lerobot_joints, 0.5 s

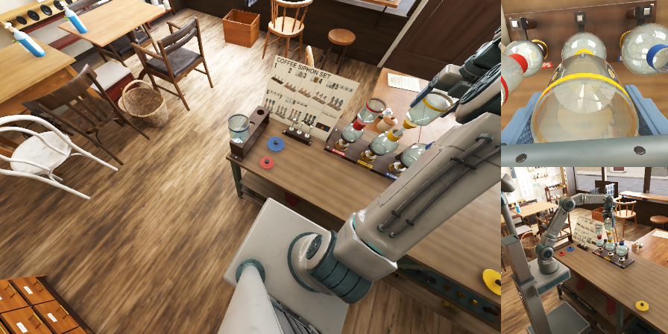R joints 5 34 -8 69 5 76 -13, 650 -105 1114, 3 -1 -100, 0 -100 1, 80. Torso joints 530. Base. Camera -22 183 1521, 39 23 -89, 52 -86 0
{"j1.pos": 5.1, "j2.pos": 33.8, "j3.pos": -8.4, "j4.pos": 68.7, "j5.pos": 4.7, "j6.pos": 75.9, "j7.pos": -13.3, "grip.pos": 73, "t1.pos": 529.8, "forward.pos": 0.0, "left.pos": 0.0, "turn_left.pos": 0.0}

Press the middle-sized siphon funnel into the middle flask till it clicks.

{"j1.pos": 5.3, "j2.pos": 35.4, "j3.pos": -8.0, "j4.pos": 74.2, "j5.pos": 5.0, "j6.pos": 68.5, "j7.pos": -13.6, "grip.pos": 64, "t1.pos": 529.9, "forward.pos": 0.0, "left.pos": 0.0, "turn_left.pos": 0.0}
